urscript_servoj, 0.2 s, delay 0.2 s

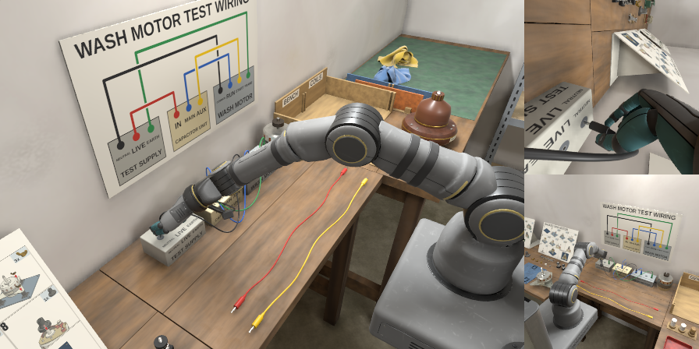R joints -15 63 -5 67 -80 -30 1, 689 211 94, 75 -1 -66, 0 100 -1, 6, tips 13 26 104, 13 53 105, 5 37 62. Torso joints 595. Base. Camera 109 621 742, 46 -66 -60, -83 -56 0
servoj([-0.2664, 1.1069, -0.0922, 1.1703, -1.3878, -0.5198, 0.0252])
rq_move(235)
set_thumb([0.013, 0.026, 0.104])
set_index([0.013, 0.053, 0.105])
set_middle([0.005, 0.037, 0.062])
set_torso([0.595])
set_base([0.000, 0.000, 0.0000])

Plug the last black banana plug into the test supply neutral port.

servoj([-0.2661, 1.1071, -0.0915, 1.1716, -1.3859, -0.5197, 0.0230])
rq_move(252)
set_thumb([0.013, 0.031, 0.104])
set_index([0.013, 0.049, 0.105])
set_base([0.000, 0.000, 0.0002])
